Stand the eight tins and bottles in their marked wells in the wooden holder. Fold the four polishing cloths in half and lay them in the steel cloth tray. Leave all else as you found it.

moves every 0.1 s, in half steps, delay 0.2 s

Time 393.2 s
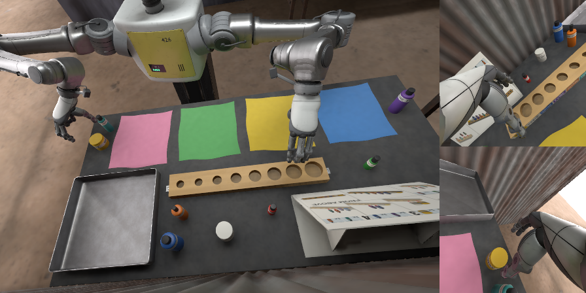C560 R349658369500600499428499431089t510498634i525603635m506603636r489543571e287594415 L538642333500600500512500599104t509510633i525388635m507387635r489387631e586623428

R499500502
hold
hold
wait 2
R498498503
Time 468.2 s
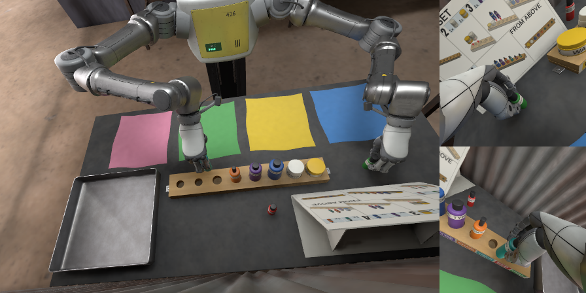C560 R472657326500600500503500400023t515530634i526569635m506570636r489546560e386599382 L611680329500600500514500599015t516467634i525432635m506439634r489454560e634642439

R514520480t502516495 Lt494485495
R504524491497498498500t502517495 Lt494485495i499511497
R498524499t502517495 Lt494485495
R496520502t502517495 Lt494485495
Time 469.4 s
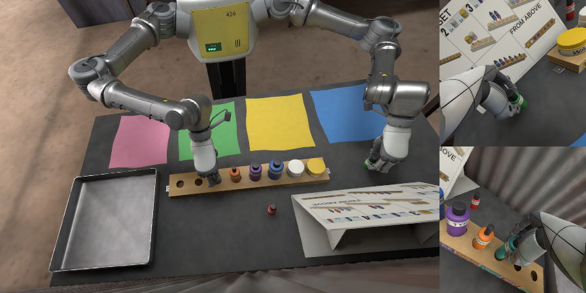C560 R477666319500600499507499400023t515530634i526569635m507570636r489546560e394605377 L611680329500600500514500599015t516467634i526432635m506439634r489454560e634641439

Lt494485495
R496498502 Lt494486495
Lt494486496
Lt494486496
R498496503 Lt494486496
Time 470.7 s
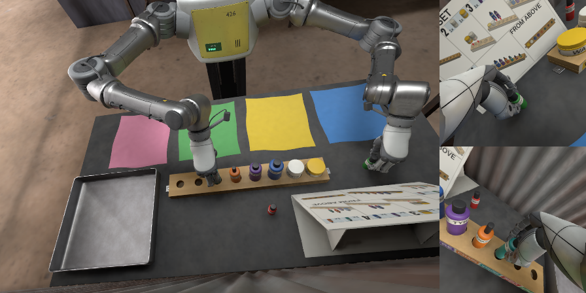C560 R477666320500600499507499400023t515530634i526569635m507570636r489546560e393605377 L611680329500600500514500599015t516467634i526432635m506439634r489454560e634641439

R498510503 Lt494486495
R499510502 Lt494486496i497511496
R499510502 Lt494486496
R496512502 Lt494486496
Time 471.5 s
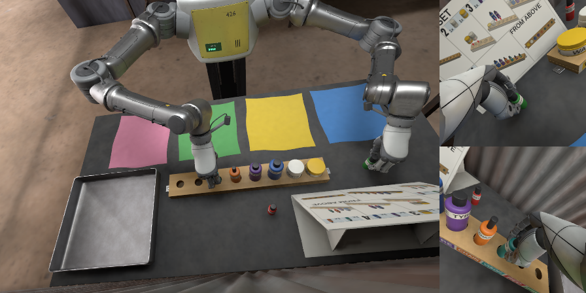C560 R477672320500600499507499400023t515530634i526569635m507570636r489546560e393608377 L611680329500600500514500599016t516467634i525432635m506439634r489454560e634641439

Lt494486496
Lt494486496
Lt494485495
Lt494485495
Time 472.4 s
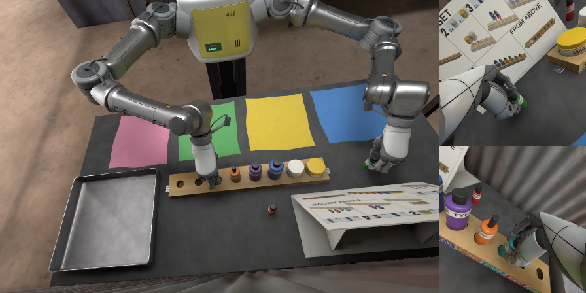C560 R477673320500600499507499400025t515529634i526570636m507570636r489546560e393609377 L611680329500600500514500599015t516467634i525432635m506439634r489454560e634641439

Rt500499500i500502500m500501500 Lt494485495
Rt499496500i500506500m500506500r500500501 Lt494485495
Rt499491500i500509500m500509500r500498505 Lt494486496
Ri499508500m500509500r500497507 Lt494486496
Rt499496500r500497507 Lt494486496
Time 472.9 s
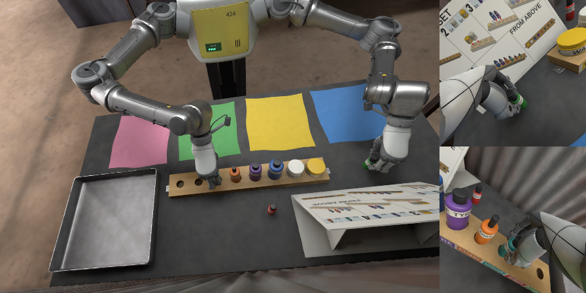C560 R477673320500600499507499400030t515527634i526573636m507573636r489546560e393609377 L611680329500600500514500599015t516467634i525432635m506439634r489454560e634641439

Rm500502499r500499506 Lt494485495
Rm500500499r500500504 Lt494485495
Lt494485495
Rr500500501 Lt494486496
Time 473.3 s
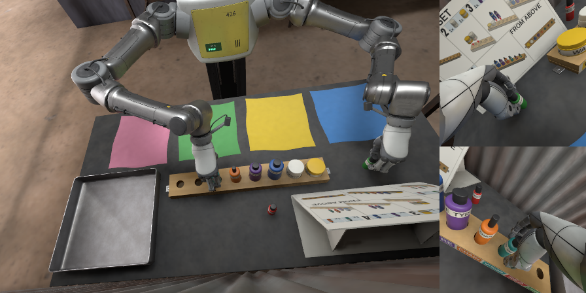C560 R477673320500600499507499400045t514520634i525581636m507582636r489543568e393609377 L611680329500600500514500599016t516467634i525432635m506439634r489454560e634641439

Lt494486496
Lt494486496
Lt494485495
R497494500 Lt494485495
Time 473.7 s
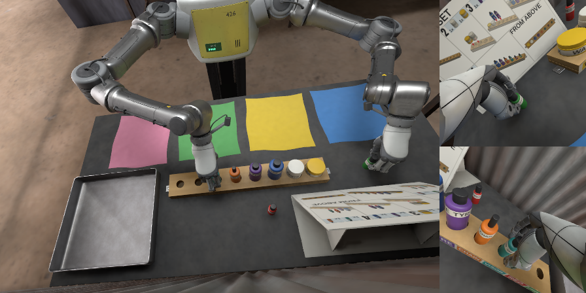C560 R477673320500600499507499400045t514520634i525581636m507581635r489543571e393609377 L611680329500600500514500599016t516467634i525432635m506439634r489454560e634641439

R497488500 Lt494485495
R498476503 Lt494486496
R498462503 Lt494486496
R499450502 Lt494486496
R498442499 Lt494485495
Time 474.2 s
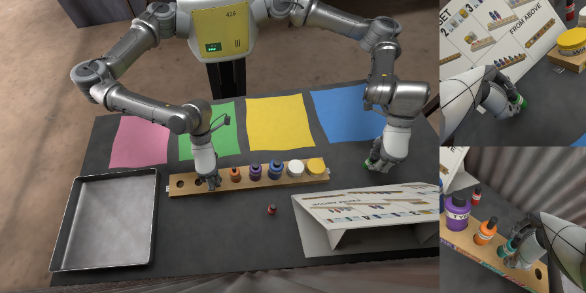C560 R477670320500600499507499400045t514520634i525581636m507581635r489543571e393607377 L611680329500600500514500599015t516467634i525432635m506439634r489454560e634641439

R503442492 Lt494485495
R511450481 Lt494485495
R521464466 Lt494486496
R530478450 Lt494486496
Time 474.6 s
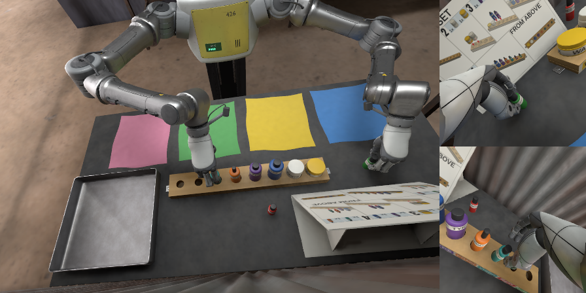C560 R477659319501600499507499400045t514520634i525581636m507581635r489543571e393602378 L611680329500600500514500599015t516467634i525432635m506439634r489454560e634641439

R540488440500500500500 Lt494486496
R542494432 Lt494485495
R546498434 Lt494485495
R553500442498502499500 Lt494485495
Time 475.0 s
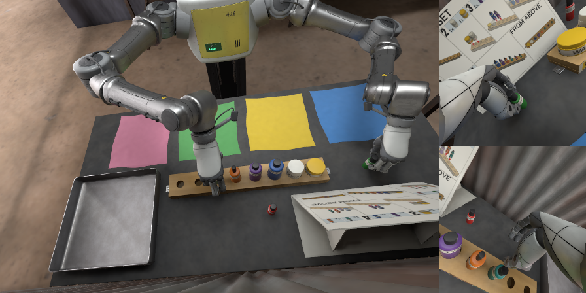C560 R484654309500600500507500400045t514520634i525581636m507581635r489543571e403601374 L611680329500600500514500599016t516467634i525432635m506439634r489454560e634642439

R560504456498504499500 Lt494486496
R568510472497504500500 Lt494486496
R576514482497506500500 Lt494486496
R582516491496506499500 Lt494485495
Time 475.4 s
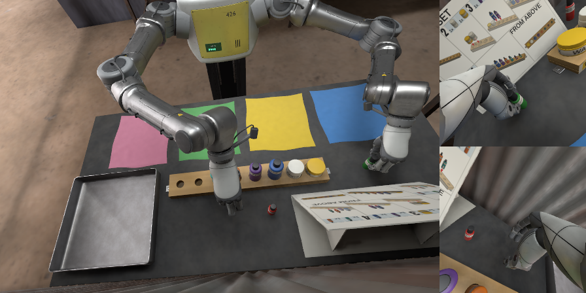C560 R495654296500600502505502400045t514520634i525581636m507581635r489543571e421603371 L611680329500600500514500599015t516467634i525432635m506439634r489454560e634641439

R580520497496506499500 Lt494485495
R570526500498506499500 Lt494485495
R556534500498506499500 Lt494485496
R539542500 Lt494486496
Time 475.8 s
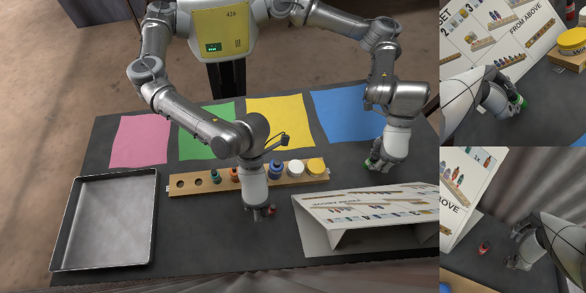C560 R513658293500600501501501400045t514520634i525581636m507581635r489543571e441605370 L611680329500600500514500599015t516467634i525432635m506439634r489454560e634641439

R520548502497502500500 Lt494486496
R506550502 Lt494485495
R498548503t500501500m500499500 Lt494485495
R498542503 Lt494485495
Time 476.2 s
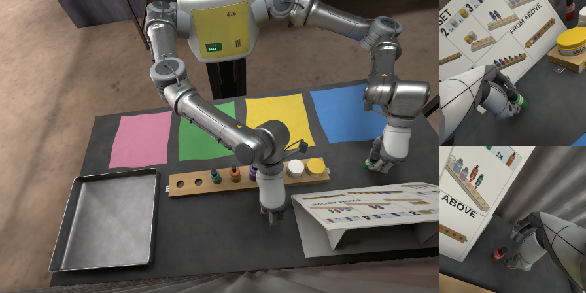C560 R522667292500600501498501400045t514520634i525581636m507581635r489543571e453610372 L611680329500600500514500599016t516467634i525432635m506439634r489454560e634641439

R499534504 Lt494485496
R498528503 Lt494486496
R496518502 Lt494485496
R496512502 Lt494485495
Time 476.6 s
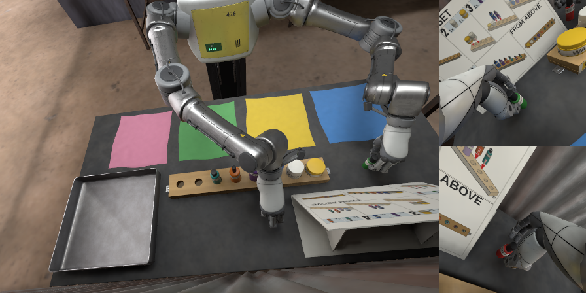C560 R523676292500600501498501400044t514521634i525581636m507580635r489543571e454615372 L611680329500600500514500599015t516467634i525432635m506439634r489454560e634641439

R497506505 Lt494485495
Lt494485495
Lt494485495
Lt494485496
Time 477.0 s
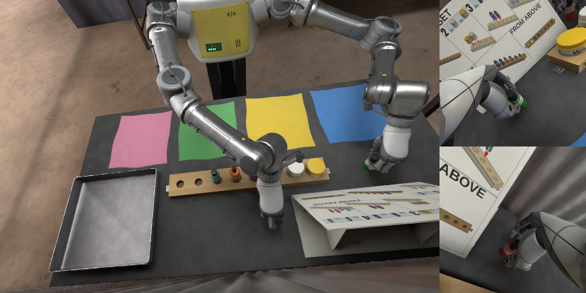C560 R523680292500600500498500400044t514521634i525581636m507580635r489543571e454617372 L611680329500600500514500599016t516467634i525432635m506439634r489454560e634641439

Rt501504500i500496500m500497500 Lt494486496
Rt501505500i500494500m500496500 Lt494486496
Rt501505500i500494500m500496500 Lt494485495
Rt501505500i500494500m500496500 Lt494485495
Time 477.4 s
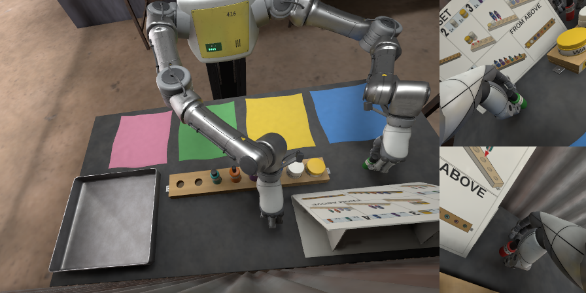C560 R522680292500600500498500400040t514523634i525579636m507579635r489543571e454617372 L611680329500600500514500599016t516467634i525432635m506439634r489454560e634641439

Rt501504500i500494500m500496500 Lt494485495
Rt501504500i500494500m500496500 Lt494485495
Rt501504500i500494500m500496500 Lt494485496
Rt501504500i500494500m500496500 Lt494485496
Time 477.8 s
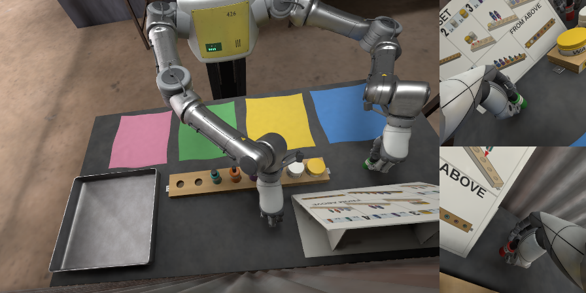C560 R522680292500600500498500400028t515528634i525571636m507574635r489543571e454617372 L611680329500600500514500599015t516467634i525432635m506439634r489454560e634641439

Rt500501500i500494500m500496500 Lt494485496
Rt500499499i500499499m500496500 Lt494485495
Rm500496500 Lt494485495
Rm500495500 Lt494485495
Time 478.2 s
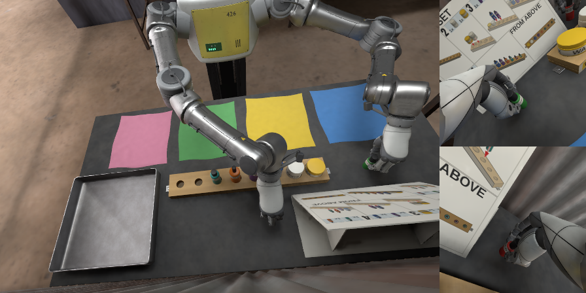C560 R522680292500600500498500400022t515529635i526566636m507569635r489543571e454617372 L611680329500600500514500599016t516467634i525432635m506439635r489454560e634641439

Rm500495500 Lt494485495
Rt500501500m500500499 Lt494485495
Rt501507499i499498500m500499499r500500499 Lt494485495
Rt501511498i499496499m500498498r500500497 Lt494485495
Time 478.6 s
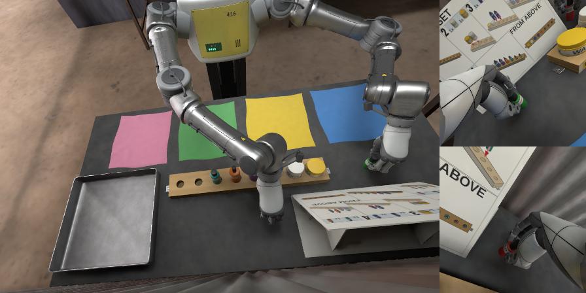C560 R522680292500600500498500400022t515528634i526567635m507564636r489543571e454617372 L611680329500600500514500599015t516467634i525432635m506439635r489454560e634641439

Rt501511498i499495499m500496499 Lt494485495
Rt500510498i499494498m499495498r500500497 Lt494485496
Rt500510498r500500497 Lt494485496i499511497
Rt500511498i499493498m500493498r500500497 Lt494485496
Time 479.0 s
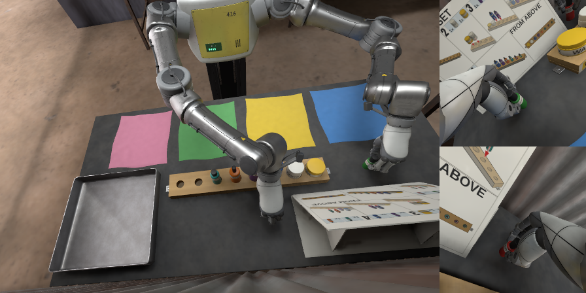C560 R522680292500600500498500400019t515531634i525567635m507566635r489543568e454617372 L611680329500600500514500599015t516467634i525432635m506439635r489454560e634641439

Rt500511497m500494498r500500497 Lt494485495
Rt500511497r500501497 Lt494486495i498511496
Rt500512497r500501497 Lt494486495
Rt500512497 Lt494486495
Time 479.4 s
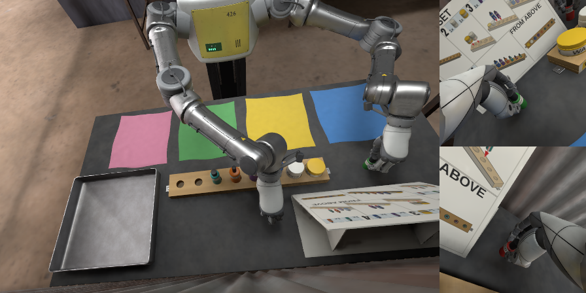C560 R522680292500600500498500400019t515530634i525566635m507564635r489543564e454617372 L611680329500600500514500599015t516467634i526432635m506439635r489454560e634641439

Rt500512497r500501498 Lt494486496
R498494503t500512497 Lt494486496
R498488503t500512497r500501499 Lt494486496
R496476502t500512497r500502499 Lt494485495
R496464502t500512497 Lt494485495
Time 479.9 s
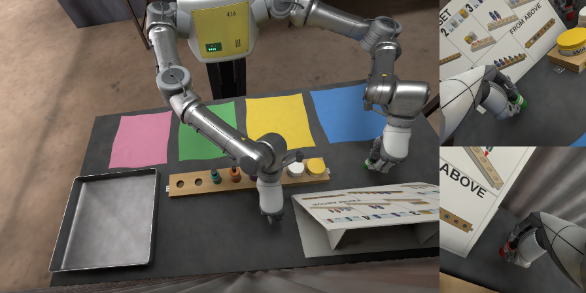C560 R523680292500600500498500400019t515530634i525566635m507564635r489545561e454617372 L611680329500600500514500599016t516467634i526432635m506439634r489454560e634641439

R493454503t500512497 Lt494485496
R485448504t500512497 Lt494486496
R468454504t500512497 Lt494486496
R447462502t500512497m500495498 Lt494485495
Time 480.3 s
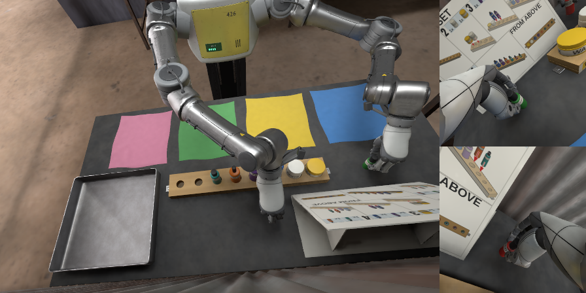C560 R522673292500600500498500400019t515531634i525566635m507564635r489547560e453613372 L611680329500600500514500599015t516467634i526432635m506439634r489454560e634641439

R428472501501498498500t500512497 Lt494485495
R413482503t500513497i499493498m500494498 Lt494485495
R404488504t500515496i499492498 Lt494486496
R403490503t500517495i499491497m500493497 Lt494486496
